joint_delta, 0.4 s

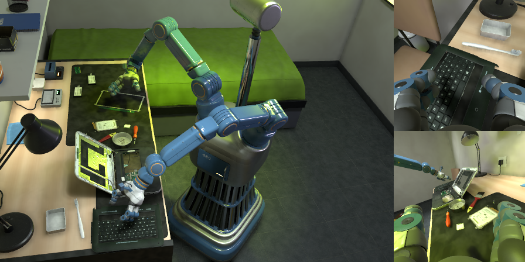R joints 98 29 11 103 59 93 -46, 223 -525 155, 88 47 -12, 42 -86 -29, 115, tips 0 -72 116, 15 70 117, -15 70 117. L joints -23 71 -8 57 141 -17 -58, 736 -90 86, 68 -22 -70, -30 -95 1, 71, tips 0 47 116, 15 -46 117, -15 -46 117. Torso joints 57. Camera 1386 569 1324, -65 -37 -67, -56 82 9

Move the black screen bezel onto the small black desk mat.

R500501500499500500500500 L497514489490497504513499t500500500i500500500m500500500
